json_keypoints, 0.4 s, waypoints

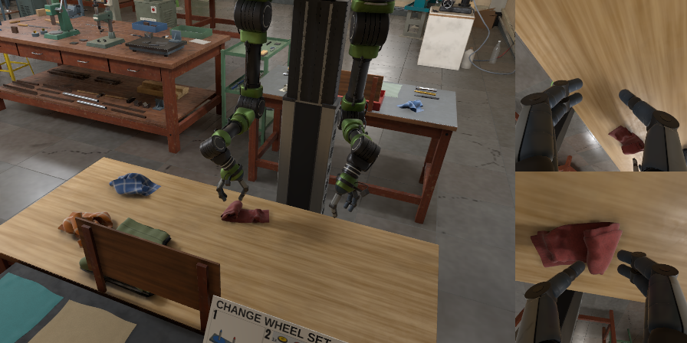R 398 -162 891, 0 2 -100, 30 -95 -2, 46, tips 0 -32 145, 12 31 147, -12 31 147. L 416 275 973, 0 0 -100, 87 -50 0, 52, tips 0 35 145, 12 -34 146, -12 -35 146. Base. Camera 1589 392 1832, -79 -30 -53, -37 93 3
{"right": {"points": [398.7, -164.1, 1010.5, 388.5, -130.7, 891.1, 408.3, -193.6, 890.0], "thumb": [0.0, -32.0, 145.2], "index": [11.5, 31.0, 146.5], "middle": [-11.5, 31.1, 146.5]}, "left": {"points": [416.6, 274.8, 1092.9, 447.7, 256.7, 972.9, 385.0, 292.5, 972.9], "thumb": [0.0, 34.9, 145.4], "index": [11.5, -34.2, 146.4], "middle": [-11.5, -34.6, 146.2]}, "base": [0.0, 0.0, 0.000]}

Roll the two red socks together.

{"right": {"points": [399.7, -197.3, 989.6, 390.9, -149.5, 875.1, 402.8, -213.3, 866.3], "thumb": [0.0, -32.2, 145.2], "index": [11.5, 31.2, 146.6], "middle": [-11.5, 31.3, 146.6]}, "left": {"points": [416.2, 275.4, 1093.0, 447.0, 257.4, 973.0, 385.0, 292.9, 973.1], "thumb": [0.0, 34.8, 145.6], "index": [11.5, -35.1, 146.2], "middle": [-11.5, -35.1, 146.2]}, "base": [-0.2, 0.8, 0.000]}
